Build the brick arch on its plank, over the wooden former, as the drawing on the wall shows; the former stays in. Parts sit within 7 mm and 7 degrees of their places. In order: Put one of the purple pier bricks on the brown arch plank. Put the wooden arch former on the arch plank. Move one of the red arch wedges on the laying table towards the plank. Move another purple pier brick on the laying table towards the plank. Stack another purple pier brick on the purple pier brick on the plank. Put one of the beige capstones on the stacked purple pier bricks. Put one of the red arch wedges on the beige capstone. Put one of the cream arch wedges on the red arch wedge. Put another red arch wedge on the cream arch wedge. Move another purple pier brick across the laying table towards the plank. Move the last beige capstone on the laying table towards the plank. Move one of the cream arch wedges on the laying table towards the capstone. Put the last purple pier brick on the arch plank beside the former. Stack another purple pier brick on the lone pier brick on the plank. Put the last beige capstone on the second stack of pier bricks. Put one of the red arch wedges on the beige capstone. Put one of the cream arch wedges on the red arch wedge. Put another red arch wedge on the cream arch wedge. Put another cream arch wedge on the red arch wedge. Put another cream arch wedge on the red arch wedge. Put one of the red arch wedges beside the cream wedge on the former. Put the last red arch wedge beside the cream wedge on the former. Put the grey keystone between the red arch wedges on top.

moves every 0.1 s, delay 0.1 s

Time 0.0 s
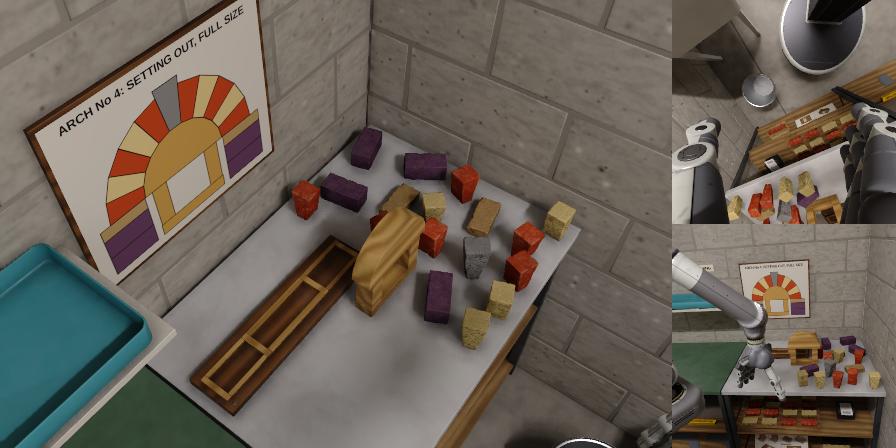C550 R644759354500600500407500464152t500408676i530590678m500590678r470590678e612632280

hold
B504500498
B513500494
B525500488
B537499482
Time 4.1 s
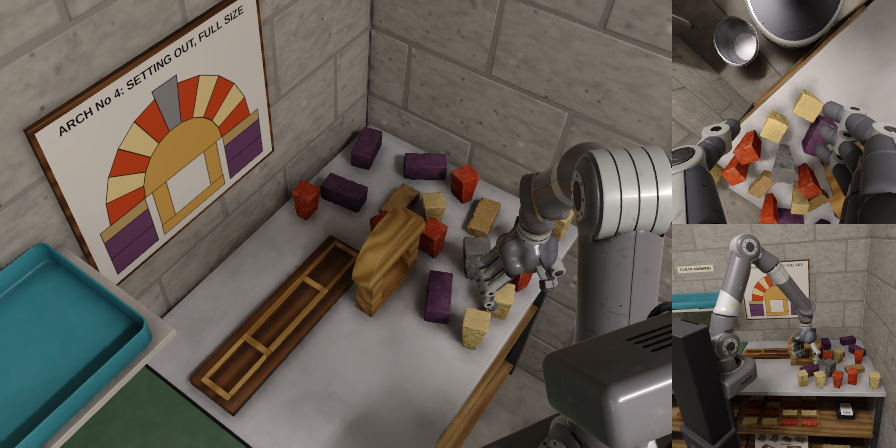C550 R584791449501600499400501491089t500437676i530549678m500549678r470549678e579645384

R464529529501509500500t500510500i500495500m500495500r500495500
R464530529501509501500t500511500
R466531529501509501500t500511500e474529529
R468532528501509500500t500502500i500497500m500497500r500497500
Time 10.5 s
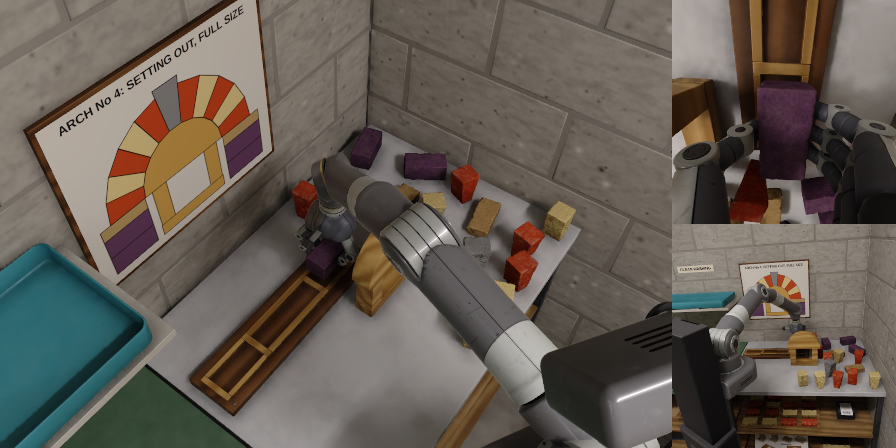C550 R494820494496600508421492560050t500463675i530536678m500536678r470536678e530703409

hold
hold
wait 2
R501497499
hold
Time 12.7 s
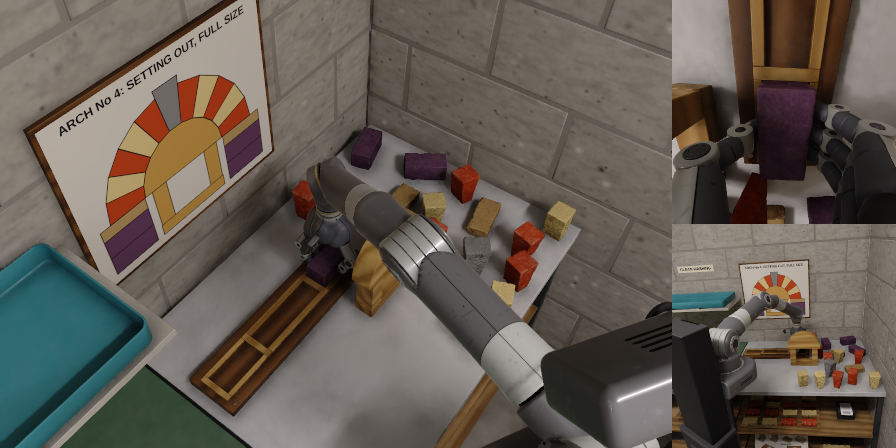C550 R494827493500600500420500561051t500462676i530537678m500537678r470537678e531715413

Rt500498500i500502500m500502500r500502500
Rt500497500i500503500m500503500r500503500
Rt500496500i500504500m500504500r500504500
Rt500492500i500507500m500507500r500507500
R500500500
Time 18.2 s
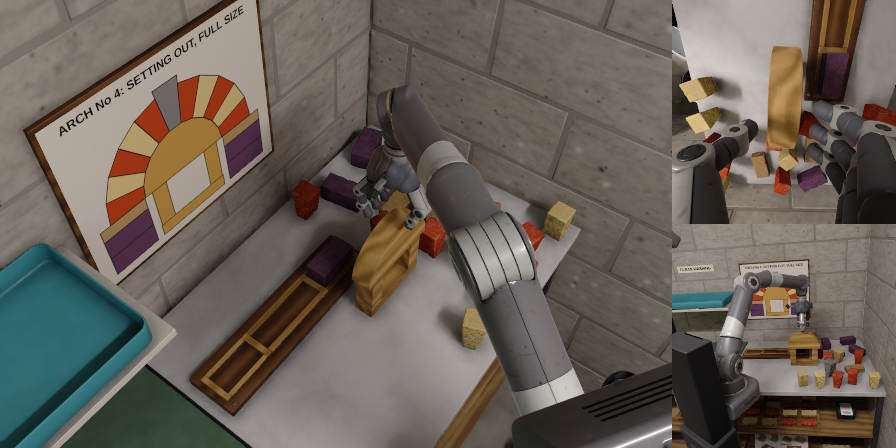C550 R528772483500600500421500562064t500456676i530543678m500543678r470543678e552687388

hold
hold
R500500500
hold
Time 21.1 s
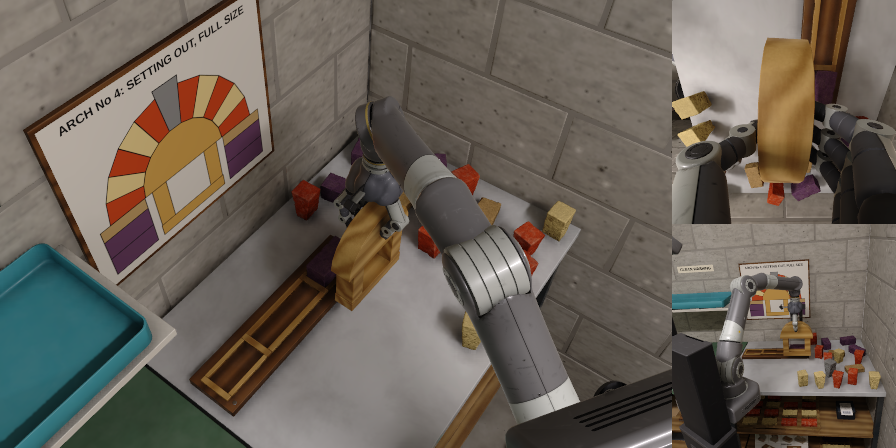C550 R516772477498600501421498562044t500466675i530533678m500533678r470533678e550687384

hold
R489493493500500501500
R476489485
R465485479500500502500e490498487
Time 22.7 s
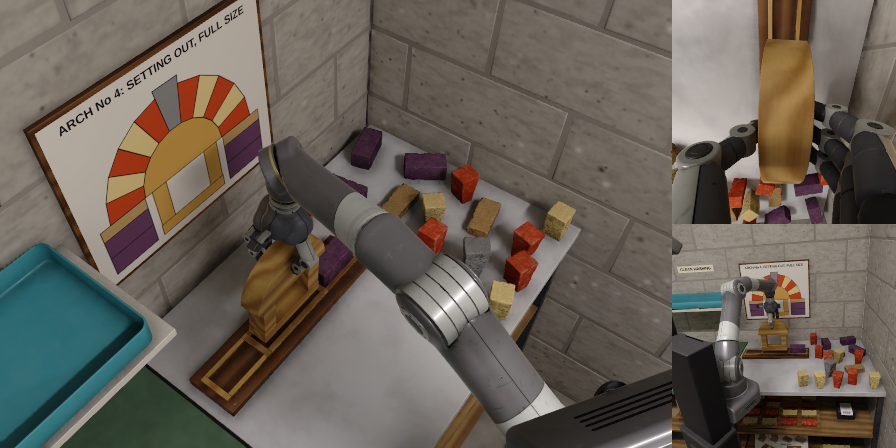C550 R470776457492600504421491561044t500465675i530533678m500533678r470533678e534692376

hold
hold
hold
R502497499
R502496499
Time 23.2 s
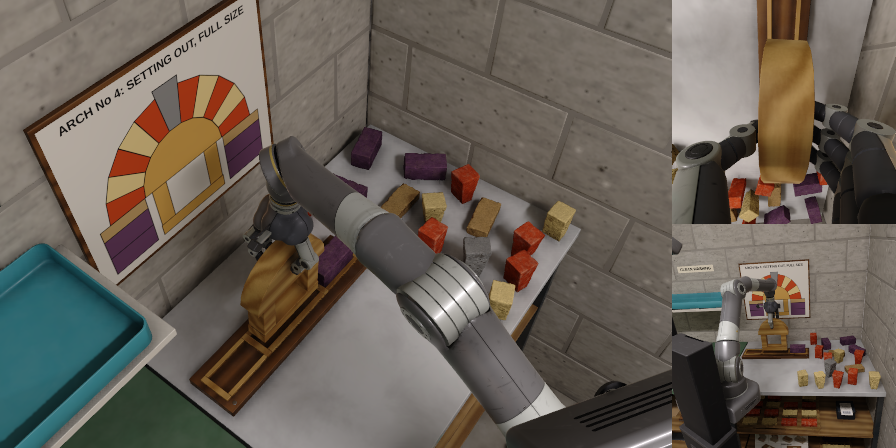C550 R471776457492600504421491561044t500465675i530533678m500533678r470533678e535692376

hold
hold
hold
R501504500500500502500
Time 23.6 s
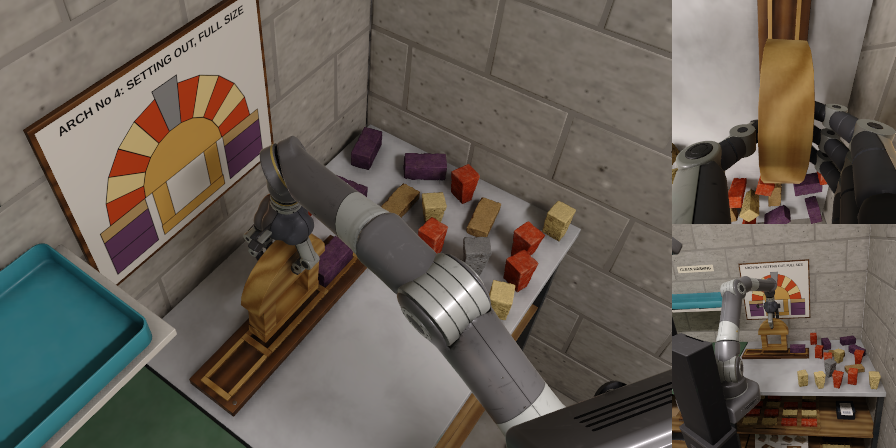C550 R471776457491600504421491561044t500465675i530533678m500533678r470533678e535692376

R501509500
R501509500
R500506499500499501500
R501502499
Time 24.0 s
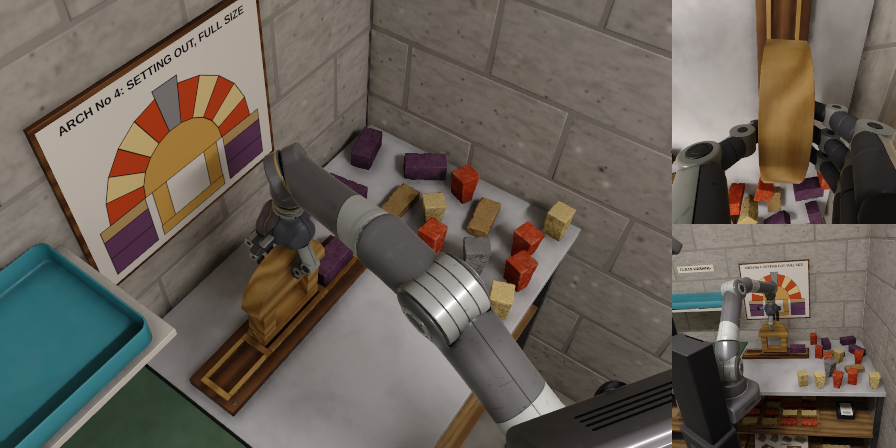C550 R471781457490599503421490560044t500465675i530533678m500533678r470533678e535692376

R503498500
R506497501
R507498501
R505498501500501499500e497501499
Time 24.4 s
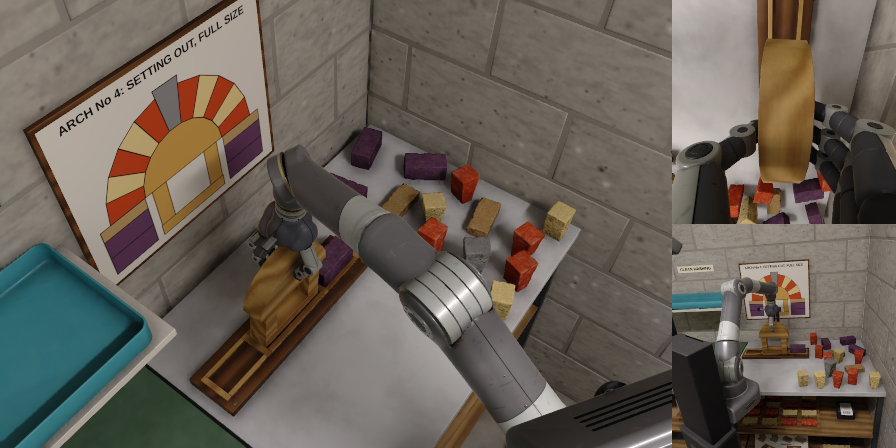C550 R472781457489599503421490560044t500465675i530533678m500533678r470533678e536691376

R500498501499500498500
R496499502499500497500
R495500502499500496500
R494500502498500496500
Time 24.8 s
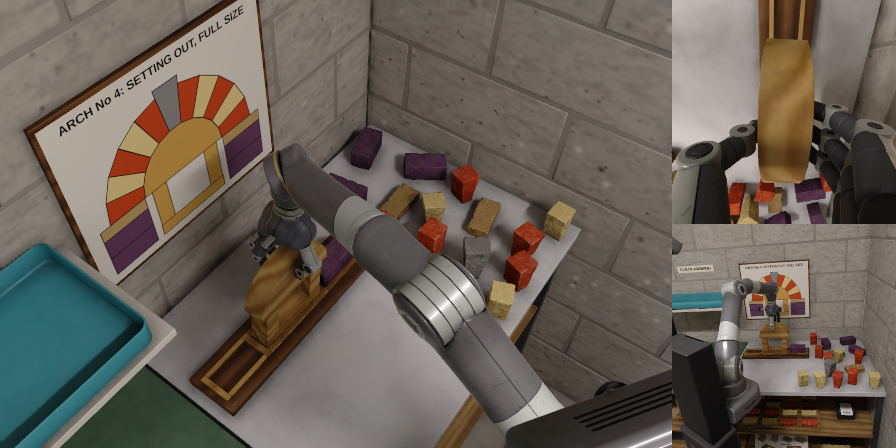C550 R471782458494600502421494561044t500465675i530533678m500533678r470533678e532695378

R492500502498500497500
R493500502499500497500
R495499500
R498498500500500499500
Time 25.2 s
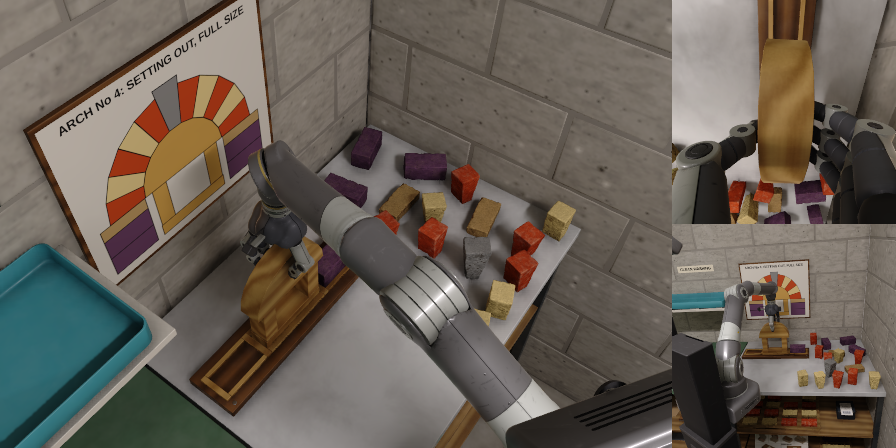C550 R468783459498600500421498561044t500465675i530533678m500533678r470533678e529700380

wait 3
R500500500t500511497i500494499m500494499r500494499
Rt500501500i500499500m500499500r500499500
Rt500498500i500501500m500501500r500501500
Rt500497500i500503500m500503500r500503500
Rt500497500i500504500m500504500r500504500
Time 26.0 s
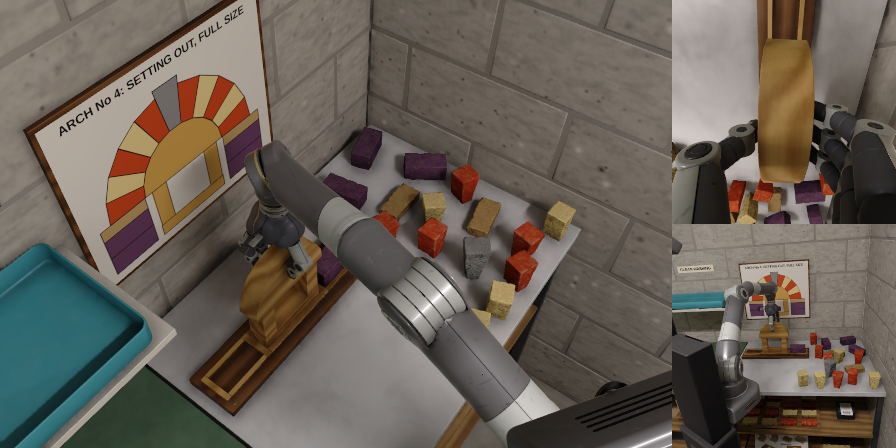C550 R468783459498600500421498561049t500463676i530535678m500535678r470535678e528701381

Rt500493500i500508500m500508500r500508500
Rm500506500r500506500
Rt500495500
Rt500497500
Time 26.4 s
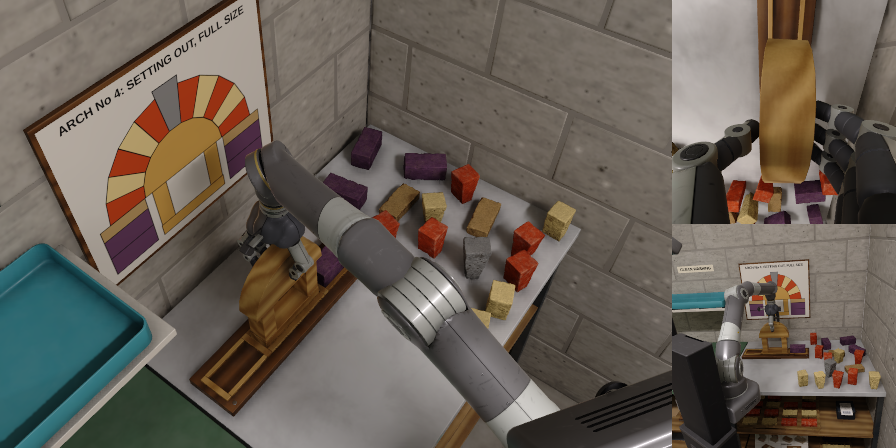C550 R468783459498600500421498561061t500458676i530542678m500541678r470542678e528701381

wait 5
R500500500
hold
hold
R500492500
R500483500
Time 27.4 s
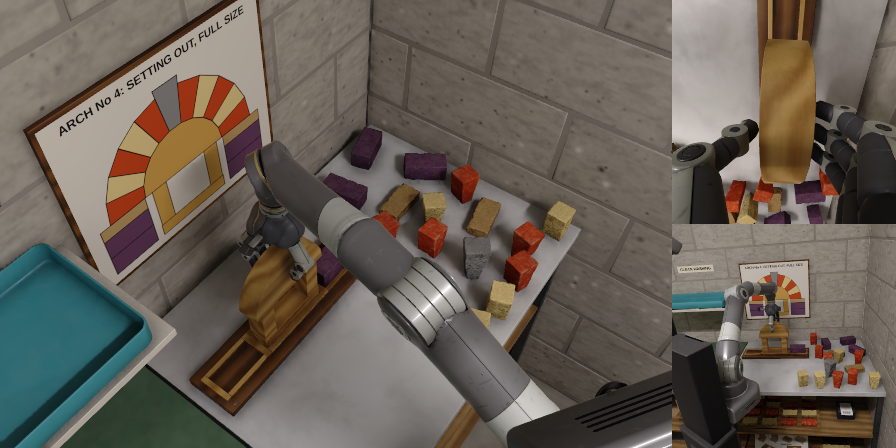C550 R468782459498600500421498561063t500456676i530542678m500542678r470542678e528701381

R501472500
R503465502500499500500t500499500i500501500m500502500r500501500
R510467509502493502500
R518475517504486503500m500501500
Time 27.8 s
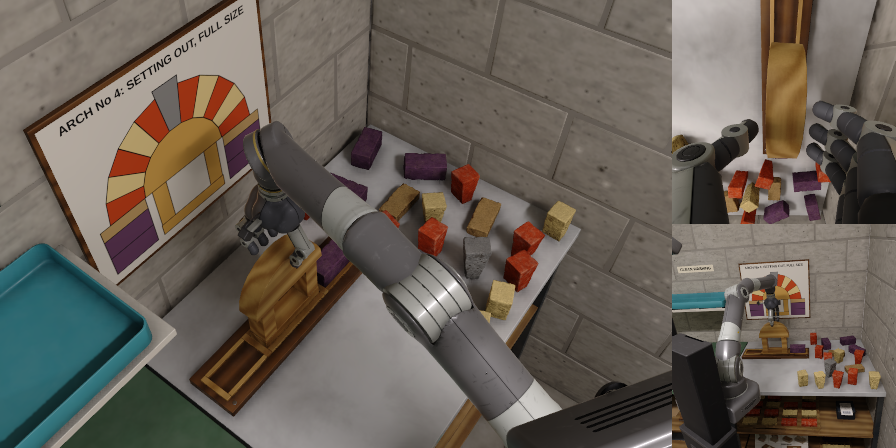C550 R471767462496600502416495554065t500455676i530543678m500543678r470543678e532697381

R526486524504483503500t500499500
R530496528505483503500
R532505529506483502500
R533510528506483502500
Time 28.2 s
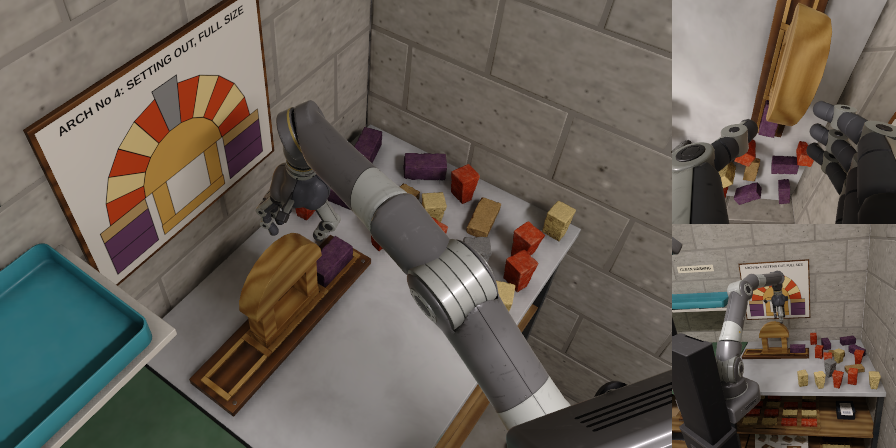C550 R482766473491599508406489533065t500455676i530543678m500543678r470543678e541692384

R533515529506483501500
R532520529507483501500e513496507
R531523527507483501500
R531525526507483500500
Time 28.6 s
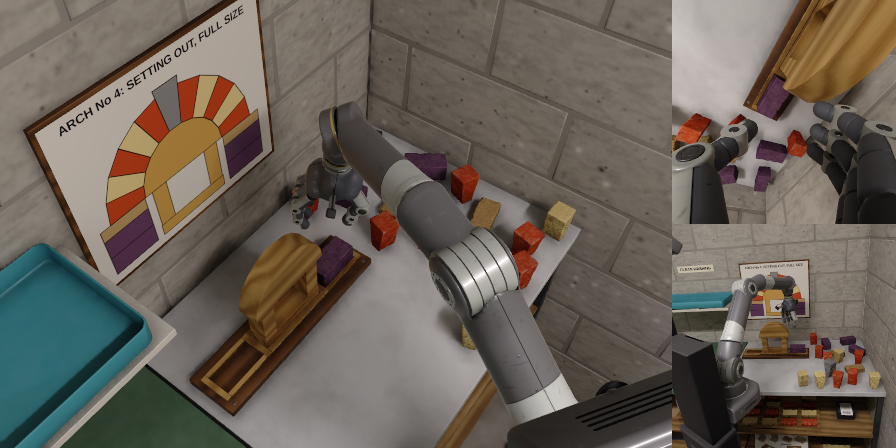C550 R496774485487598514401486505065t500455676i530543678m500543678r470543678e547690388

R531526526507484500500
R531527526508484499500
R531528525508483499500
R530528525508484499500
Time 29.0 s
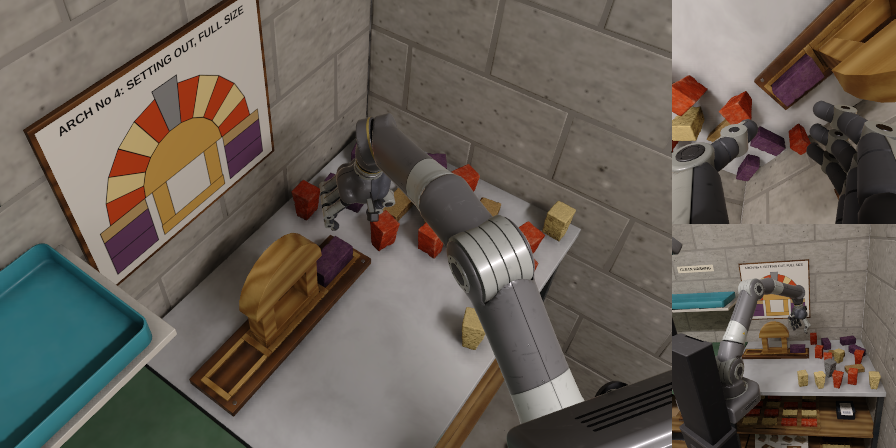C550 R512788498483596522404489475065t500455676i530543678m500543678r470543678e555691394

R530529526508484499500
R529530525508484499500
R528530524508485498500
R525529522508486498500
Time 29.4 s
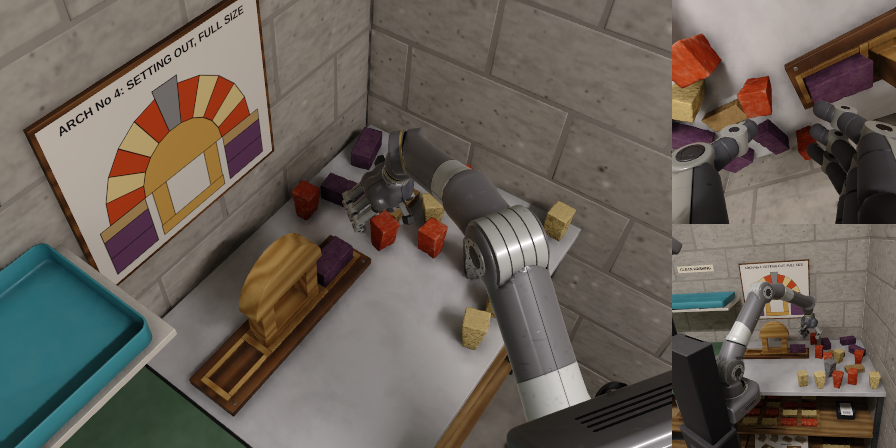C550 R524802510480594528413496451065t500455676i530543678m500543678r470543678e562695403

R519526517506489499500
R513520513505492499500
R506511507
hold
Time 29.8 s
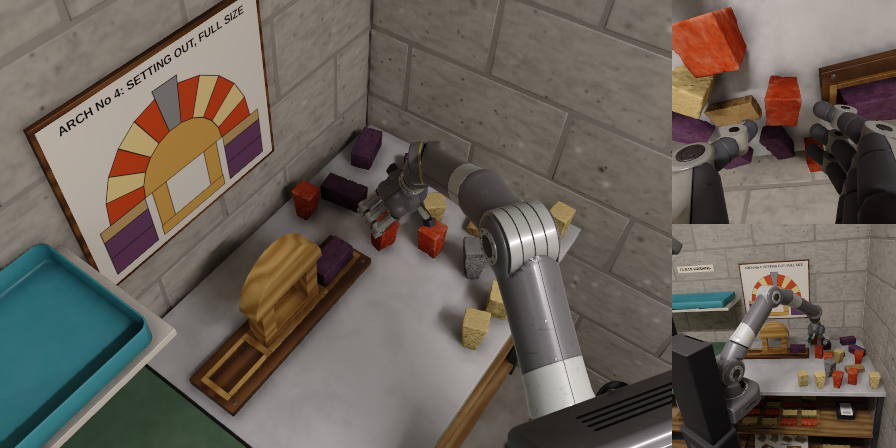C550 R529809515478592531418500442065t500455676i530543678m500543678r470543678e567699408

R500499499
hold
R500502500
R499511501
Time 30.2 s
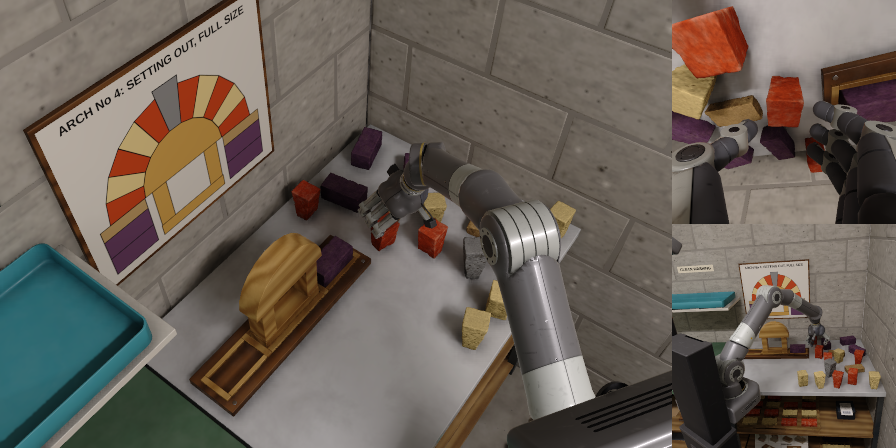C550 R529809514478592531418500443065t500455676i530543678m500543678r470543678e567699408

R498519503
R497524504
R497523503t500504500i500496500m500496500r500496500e493513508
R498518502t500512500i500488500m500488500r500488500e494510506
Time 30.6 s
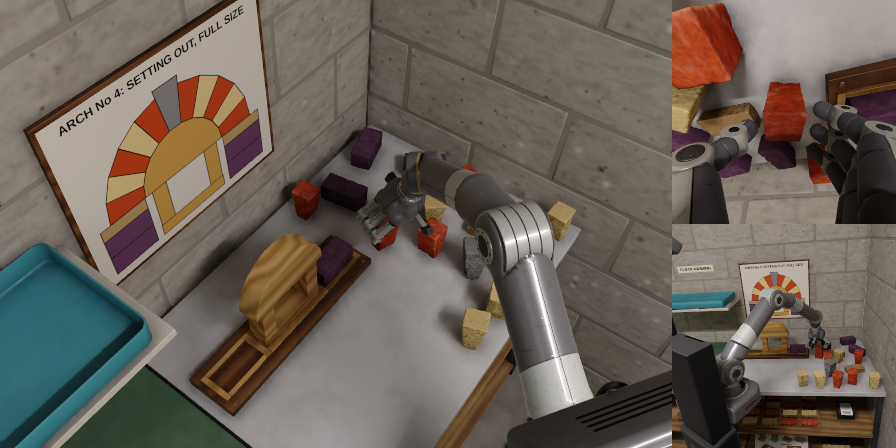C550 R528819516478592531418500443064t500455676i530543678m500543678r470542678e566704412

R498513501i500488500m500488500r500488500
R500506501t500503500i500499500m500499500r500499500
Rt500504499i500500499m500499500r500499500
Rt500513496i500495498m500495498r500495498
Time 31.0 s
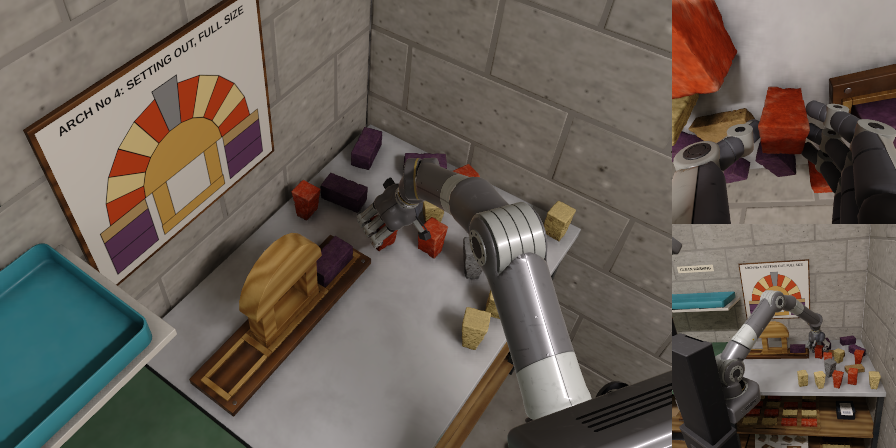C550 R528822516478592531418500443050t500462676i530536678m500536678r470536678e565706413

R500501500t500521494i500490498m500489498r500489498
R500499500
R500491499t500521494i500489498m500488497r500488497
R500482498500501500500t500521494i500488498r500488497
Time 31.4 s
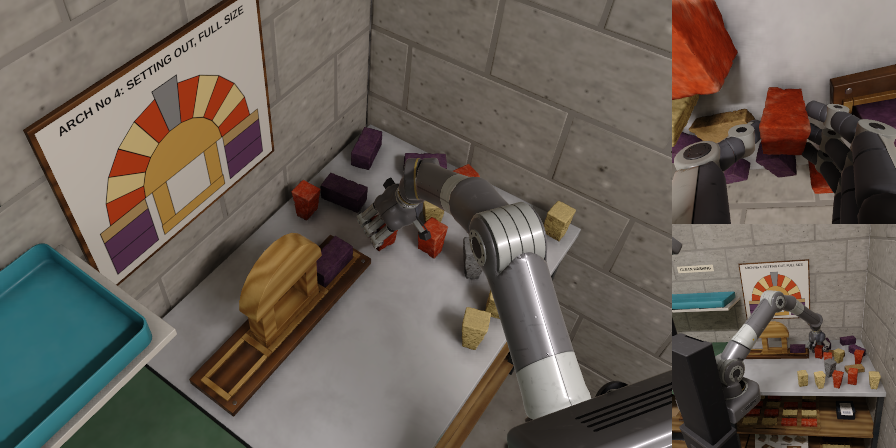C550 R528820516478592531418499443046t500465675i530534677m500534678r470534678e565706413

R498474491499506499500
R494472481498511499500
R489477469497515499500
R489485462497516499500
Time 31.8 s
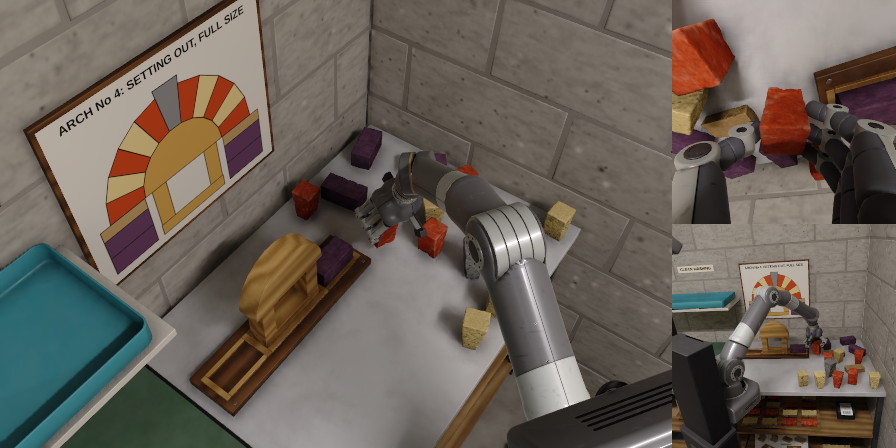C550 R525810506484594531409499459046t500465675i530534678m500534678r470534678e560697403

R489491463498515499500
R491494469498512499500
R495497482498507499500
R499499494
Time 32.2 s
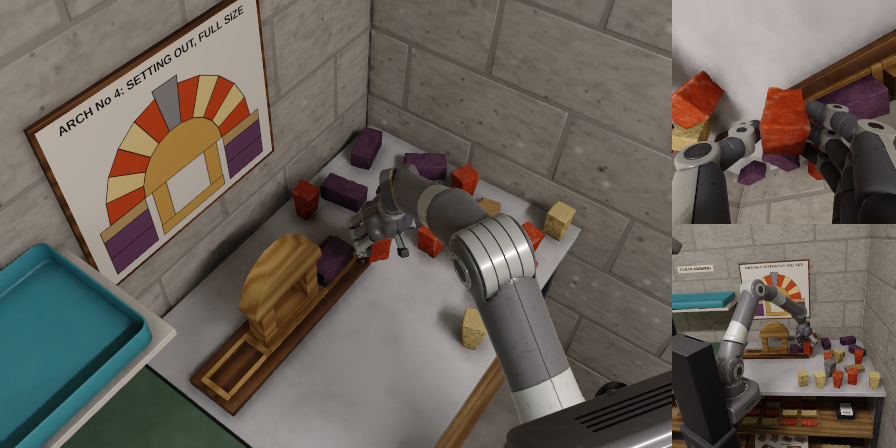C550 R522809495490594531404499472046t500465675i530534678m500534678r470534678e553691393

R500499500500500500500
hold
hold
R497498487499504500500
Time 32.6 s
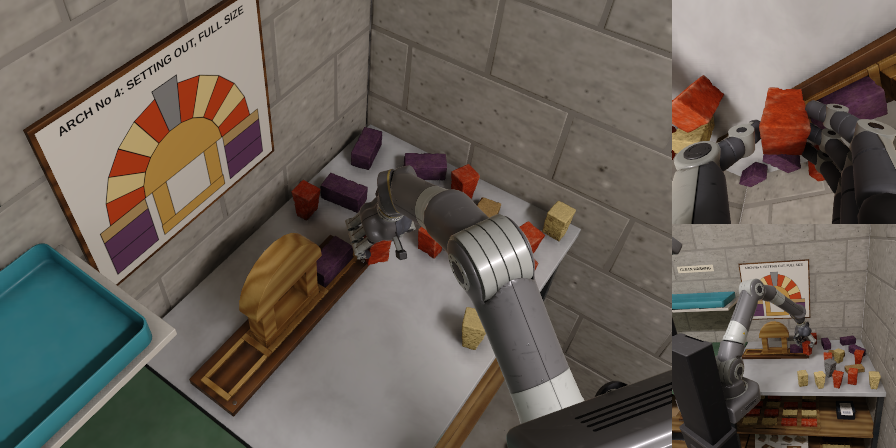C550 R522809495490594531404499473046t500465675i530534678m500534678r470534678e553691393

R492499472499509500500
R487498459499513499500
R486498452499516499500e476489461
R486498450499517499500
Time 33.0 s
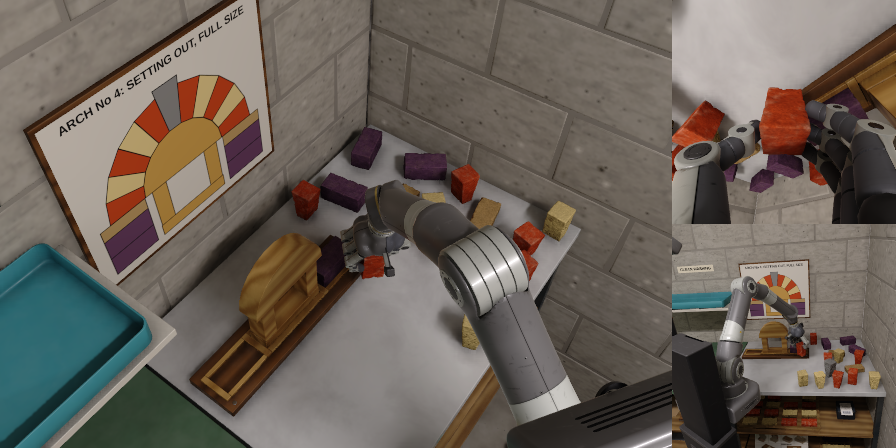C550 R517808479496595531400499491046t500465675i530534678m500534678r470534678e546686380

R485498448499518498500
R485499449500519498500
R486500450500519499500
R486500450501519499500
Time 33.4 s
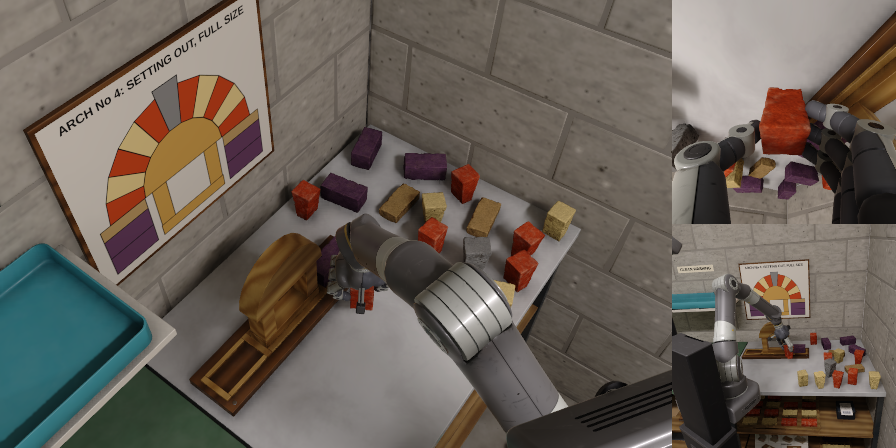C550 R511808457506595531402500519046t500465675i530534678m500534678r470534678e537684362

R486499451501519498500
R485501451501519498500e481507457
R486504453502518498500
R488507458503517498500
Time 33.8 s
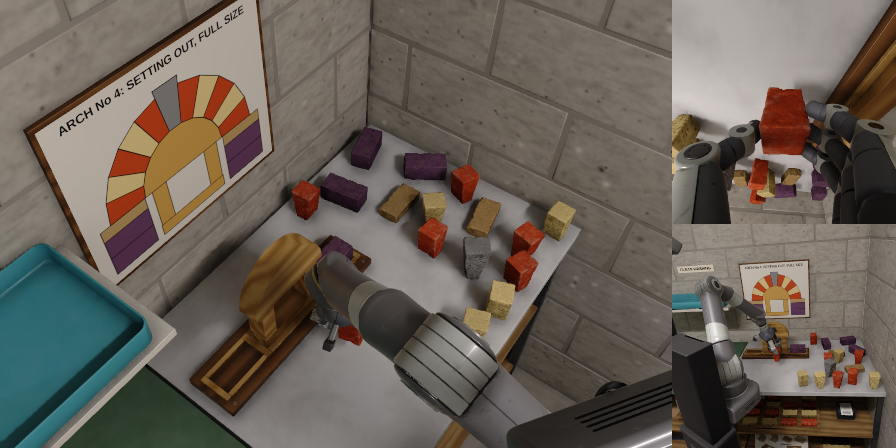C550 R505809435516594531411500546046t500465675i530534678m500534678r470534678e530686343

R490510465503515499500
R494514478501510499500
R497516489500505499500
R499511497500502500500
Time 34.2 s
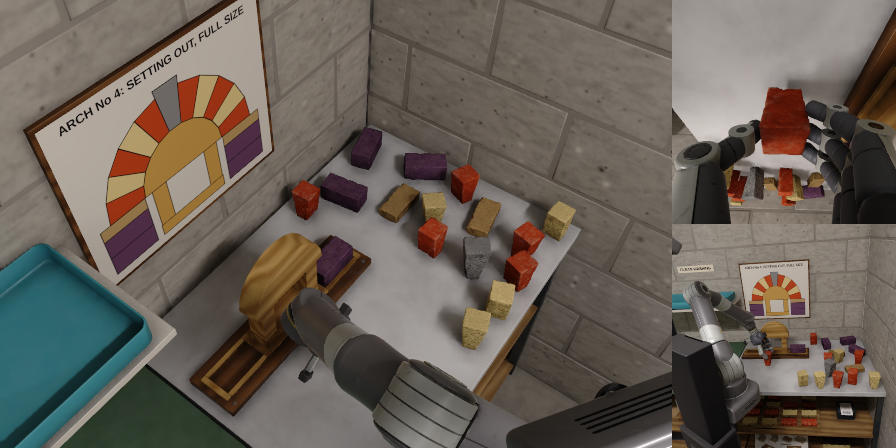C550 R502815425523592531420500560046t500465675i530534678m500534678r470534678e523691335

hold
hold
hold
R500502500
